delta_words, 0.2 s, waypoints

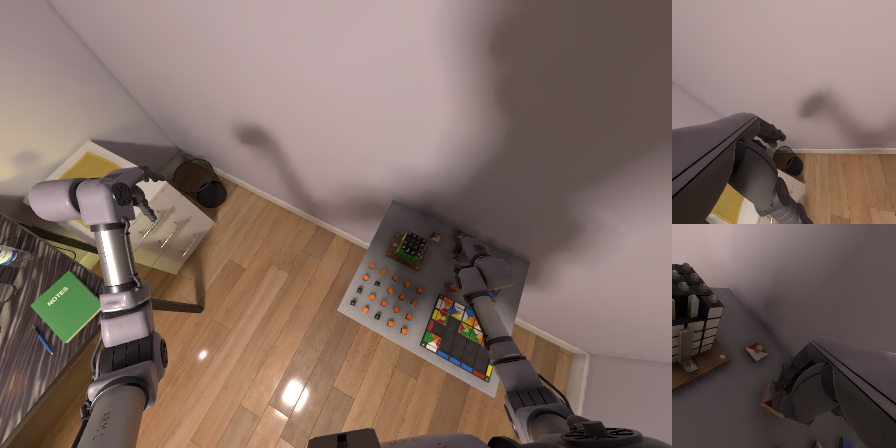R 433 893 231, 0 100 0, 17 0 98, 4, tips 15 37 124, 21 56 125, 5 56 125, -11 40 62, -27 38 56. L -481 608 314, 0 100 0, 14 0 -99, 96, tips 15 12 123, 26 -105 124, 5 -106 125, -16 -106 122, -40 -102 103. Base. Camera 946, 0 93 36, 100 0 0

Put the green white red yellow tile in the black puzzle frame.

R left 8 up 13 near 56 ccw 15 tipleft 1 close 4t501509497i500496499m500496498r500500497l500500499 L down 1 near 1 tipaway 0
